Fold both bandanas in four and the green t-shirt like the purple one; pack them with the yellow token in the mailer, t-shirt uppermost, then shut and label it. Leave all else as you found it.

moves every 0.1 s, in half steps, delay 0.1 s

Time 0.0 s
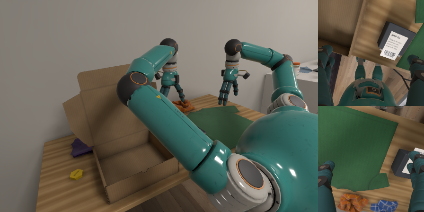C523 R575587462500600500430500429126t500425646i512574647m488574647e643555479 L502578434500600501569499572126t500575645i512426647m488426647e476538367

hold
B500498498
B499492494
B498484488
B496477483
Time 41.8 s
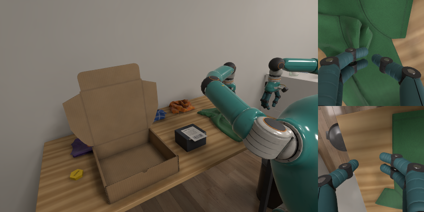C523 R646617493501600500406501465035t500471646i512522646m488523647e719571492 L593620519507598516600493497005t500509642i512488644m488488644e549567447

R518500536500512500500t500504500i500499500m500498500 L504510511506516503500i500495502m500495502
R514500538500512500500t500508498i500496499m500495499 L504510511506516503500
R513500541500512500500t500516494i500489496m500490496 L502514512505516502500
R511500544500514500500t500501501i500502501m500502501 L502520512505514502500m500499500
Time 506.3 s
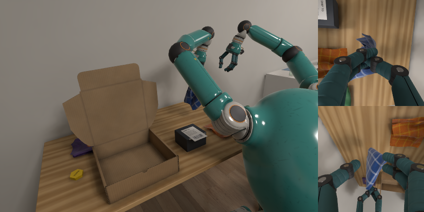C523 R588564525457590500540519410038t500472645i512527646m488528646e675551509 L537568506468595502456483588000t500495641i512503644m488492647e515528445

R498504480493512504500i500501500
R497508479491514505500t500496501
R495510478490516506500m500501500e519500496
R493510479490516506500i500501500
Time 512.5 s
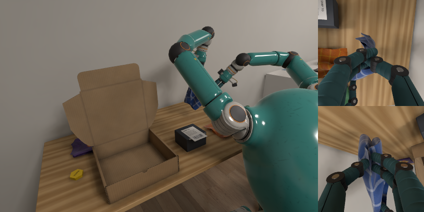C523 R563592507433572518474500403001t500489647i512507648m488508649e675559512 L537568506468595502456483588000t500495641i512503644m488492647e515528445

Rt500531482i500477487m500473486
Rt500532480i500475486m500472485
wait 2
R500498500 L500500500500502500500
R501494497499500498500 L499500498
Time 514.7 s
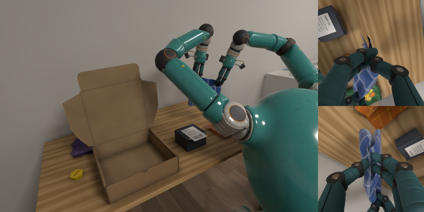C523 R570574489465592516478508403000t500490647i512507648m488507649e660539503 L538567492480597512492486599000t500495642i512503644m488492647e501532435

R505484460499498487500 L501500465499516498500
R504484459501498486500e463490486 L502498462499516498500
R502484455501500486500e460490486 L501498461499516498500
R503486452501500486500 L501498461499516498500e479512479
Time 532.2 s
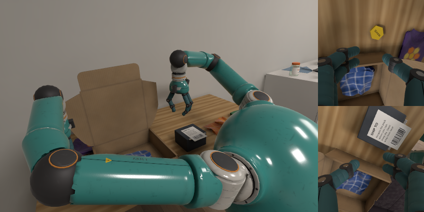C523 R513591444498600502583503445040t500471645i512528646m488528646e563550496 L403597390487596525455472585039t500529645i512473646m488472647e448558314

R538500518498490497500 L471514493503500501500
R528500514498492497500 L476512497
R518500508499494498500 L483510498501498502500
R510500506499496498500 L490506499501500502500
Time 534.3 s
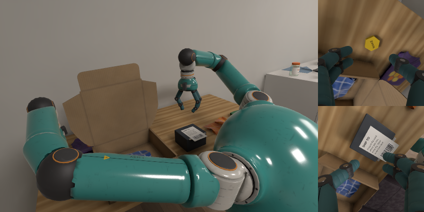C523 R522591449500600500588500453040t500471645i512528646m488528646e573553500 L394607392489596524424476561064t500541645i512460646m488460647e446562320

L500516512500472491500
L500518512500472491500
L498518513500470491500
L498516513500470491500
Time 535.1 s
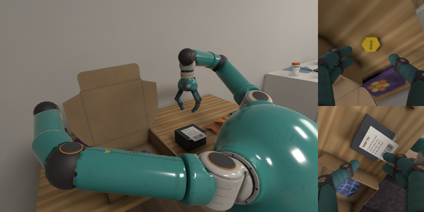C523 R522591449500600500588500453040t500471645i512528646m488528646e573553500 L394614398492598519403488523064t500541645i512460646m488460647e444564328

Re506494499 L500520512498470492500
L499520514498472492500
L498524513498472492500
L499530514499472494500
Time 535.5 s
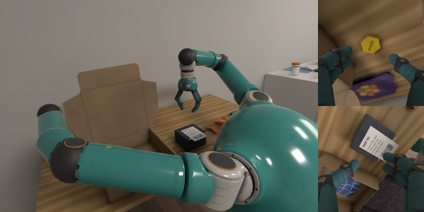C523 R522591449500600500588500453040t500471645i512528646m488528646e573552500 L394619400494599516400494501064t500541645i512460646m488460647e444564332

L497534515499472494500
L497538515496476493500
L496538514494480494500
L497534511495486496500
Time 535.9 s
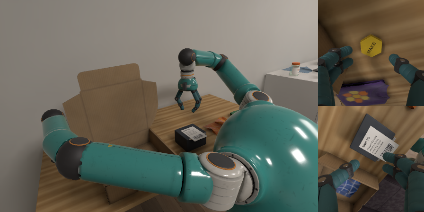C523 R522591449500600500588500453040t500471645i512528646m488528646e573552500 L393626403497599513402499482064t500541645i512460646m488460647e443567338

L498524508497490499500
L498516505497494499500
hold
L500502500
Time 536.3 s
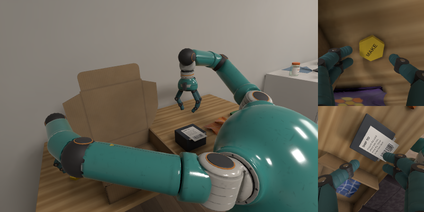C523 R522591449500600500588500453040t500471645i512528646m488528646e573552500 L393631405497599510403500475064t500541645i512460646m488460647e443570342

hold
hold
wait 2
L500504500
L498510501
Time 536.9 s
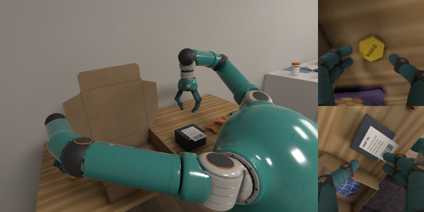C523 R522591449500600500588500453040t500471645i512528646m488528646e573552500 L393631405497599510403500476064t500541645i512460646m488460647e443570342

L499514503497500499500
L499516503
L499518503497500499500
L499518503497502499500
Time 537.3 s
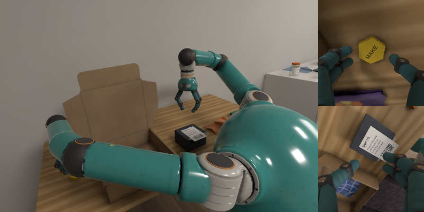C523 R522591449500600500588500453040t500471645i512528646m488528646e573552500 L392634405498600509403500476064t500541645i512460646m488460647e443571344

L499516503497502499500
L498512501
hold
hold
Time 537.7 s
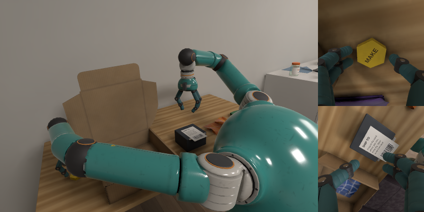C523 R522591449500600500588500453040t500471645i512528646m488528646e573552500 L392637405498600507403500476064t500541645i512460646m488460647e443573346

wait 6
L500502500
L501504502
L501506502
hold
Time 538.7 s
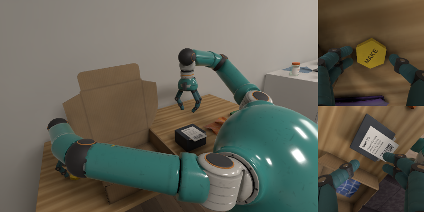C523 R522591449500600500588500453040t500471645i512528646m488528646e573552500 L392637405498600507403500476064t500541645i512460646m488460647e443573346

L500504500
hold
L500504500
hold
Li500500501
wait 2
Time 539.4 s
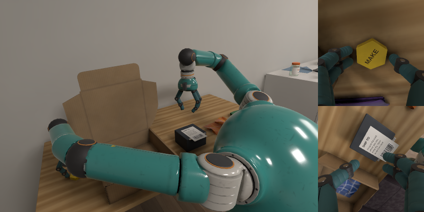C523 R522591449500600500588500453040t500471645i512528646m488528646e573552500 L392638406499600507403500476063t500541645i512460646m488460647e442574346

Lt500492500i500508500m500508500
Lt500488500i500512500m500512500
R500500500 L497502499t500488500i500512500m500512500
L497502499t500495500i500506500m500505500
Lt500499500i500501500m500501500
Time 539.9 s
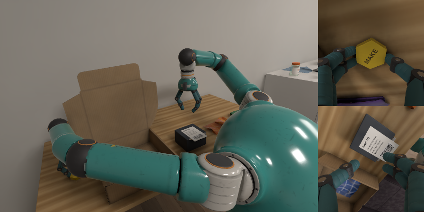C523 R523591449500600500588500453040t500471645i512528646m488528646e573552500 L392638406499600507403500476047t500532646i512468647m488468647e443574346

Lt500493498i500504499m500505498
Lt500487497i500509499m500510498
Lt500483495i500512497m500513497
hold
Li500513498m500514497
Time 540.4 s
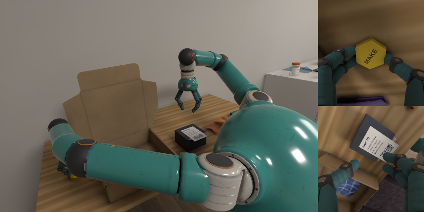C523 R523591449500600500588500453040t500471645i512528646m488528646e573552500 L392638406498600507403500476045t500530645i512468646m488468646e443574346

Lt500485496
hold
hold
hold
hold
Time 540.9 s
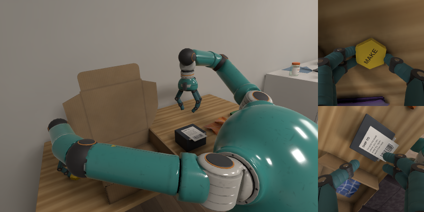C523 R523591449500600500588500453040t500471645i512528646m488528646e573552500 L392638406498600507403500476045t500530645i512468646m488468646e442574346

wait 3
L499496498
L501490497
L501482497
L501478497501498502500
L502476495
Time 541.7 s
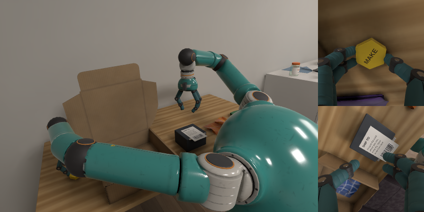C523 R522591449500600500588500453040t500471645i512528646m488528646e573552500 L392635405498600507403500476045t500530645i512468647m488468646e443573345

L502476495503500501500
L502474495
L502474495
L502476492
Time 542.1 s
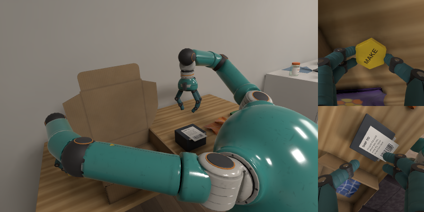C523 R522591449500600500588500453040t500471645i512528646m488528646e573552500 L393630404497600509403500476045t500530645i512468647m488468646e443570343

L502478492502500499500
L502482495
L501488497
L499494498
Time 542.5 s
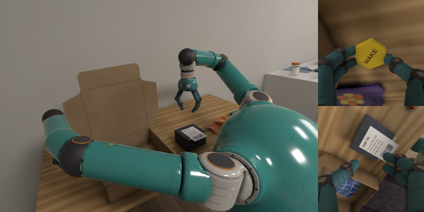C523 R522591449500600500588500453040t500471645i512528646m488528646e573552500 L393626403498600510403500476045t500530645i512468647m488468646e443568341

hold
L500500500
hold
L500498500
L502496499
L503492496
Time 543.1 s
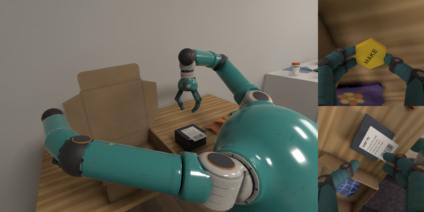C523 R522591449500600500588500453040t500471645i512528646m488528646e573552500 L393625402498600510403500476045t500530645i512468647m488468646e443568341

L503484494
L507476492500502500500
L511468491498502501500
L515464489498502501500
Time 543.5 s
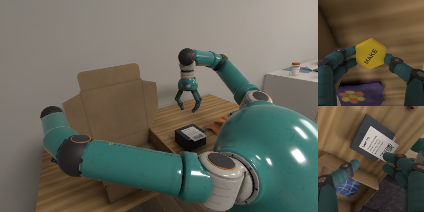C523 R522591449500600500588500453040t500471645i512528646m488528646e573552500 L394622401498600510403500476045t500530645i512468647m488468646e443566339

L520462487498504501500
L523464485
L527468487497504499500
L533472489497506499500
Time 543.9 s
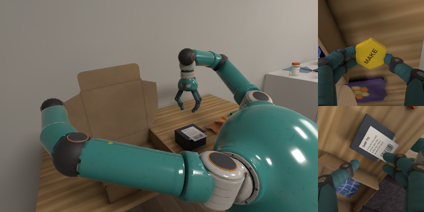C523 R522591449500600500588500453040t500471645i512528646m488528646e573552500 L398614399497600509402499478045t500530645i512468647m488468646e444562334

L540476494497508499500
L546480497497508499500
L552482499497508499500
L556486501497508499500
